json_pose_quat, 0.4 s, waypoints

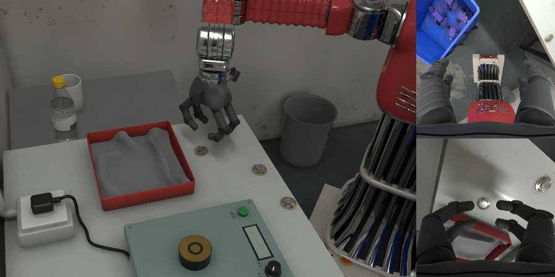R 500 -477 58, 0 0 -100, 25 97 0, 34, tips 18 -25 131, 18 25 130, -18 25 130, -18 -25 130. L 520 55 249, 0 0 -100, 0 -100 0, 126, tips 18 74 147, 18 -74 147, -18 -74 147, -18 74 147. Camera 1306 -129 762, -71 -30 -64, -44 90 6
{"right": {"position": [0.500, -0.477, 0.058], "rotation": [0.002, 0.125, 0.992, 0.000], "gripper": 0.034, "thumb": [0.018, -0.025, 0.131], "index": [0.018, 0.025, 0.130], "middle": [-0.018, 0.025, 0.130], "ring": [-0.018, -0.025, 0.130]}, "left": {"position": [0.520, 0.055, 0.249], "rotation": [0.002, 1.000, 0.001, 0.000], "gripper": 0.126, "thumb": [0.018, 0.074, 0.147], "index": [0.018, -0.074, 0.147], "middle": [-0.018, -0.074, 0.147], "ring": [-0.018, 0.074, 0.147]}}

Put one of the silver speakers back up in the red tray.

{"right": {"position": [0.509, -0.485, -0.005], "rotation": [-0.001, 0.255, 0.967, -0.001], "thumb": [0.018, -0.025, 0.130]}, "left": {"position": [0.520, 0.054, 0.248], "rotation": [0.001, 1.000, 0.001, -0.001]}}
